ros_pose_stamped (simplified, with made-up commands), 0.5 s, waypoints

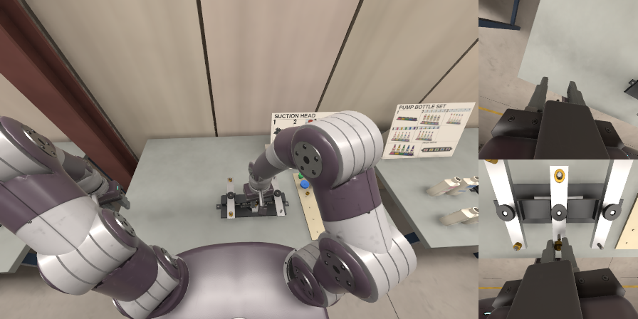R 307 -82 150, -1 0 -100, 18 -98 0, 16. L 297 414 189, -1 0 -100, 30 -96 0, 40. Base. Camera 17 -2 783, 63 -3 -78, -5 -100 0
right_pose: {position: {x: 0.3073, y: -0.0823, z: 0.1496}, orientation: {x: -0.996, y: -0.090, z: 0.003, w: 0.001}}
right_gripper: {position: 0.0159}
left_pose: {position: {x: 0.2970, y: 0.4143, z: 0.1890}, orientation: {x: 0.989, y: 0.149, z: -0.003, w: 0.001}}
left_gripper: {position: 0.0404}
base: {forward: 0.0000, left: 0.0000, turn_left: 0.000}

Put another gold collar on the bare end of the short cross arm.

right_pose: {position: {x: 0.3081, y: -0.0836, z: 0.1398}, orientation: {x: -0.996, y: -0.090, z: 0.002, w: 0.001}}
right_gripper: {position: 0.0088}
left_pose: {position: {x: 0.2970, y: 0.4144, z: 0.1889}, orientation: {x: 0.989, y: 0.149, z: -0.003, w: 0.001}}
base: {forward: -0.0002, left: -0.0001, turn_left: 0.000}
